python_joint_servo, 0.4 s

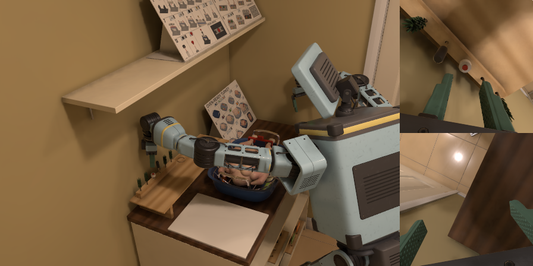R joints 128 17 -101 50 -72 110 -133, 593 -204 226, -27 -10 -96, 21 96 -16, 110. L joints 134 67 -105 45 -91 94 -129, 484 710 207, 4 9 -100, -96 28 -1, 36. Torso joints 431. Base. Camera -855 937 1097, 82 -29 -49, -36 -93 -7
right.servo_j([2.232, 0.300, -1.762, 0.876, -1.249, 1.916, -2.329])
right.gripper.move(0.110)
left.servo_j([2.333, 1.168, -1.830, 0.789, -1.585, 1.636, -2.252])
left.gripper.move(0.036)
torso.move(0.431)
base.move(0.000, 0.000, 0.000)

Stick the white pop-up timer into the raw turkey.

left.servo_j([2.263, 1.174, -1.826, 0.786, -1.563, 1.573, -2.254])
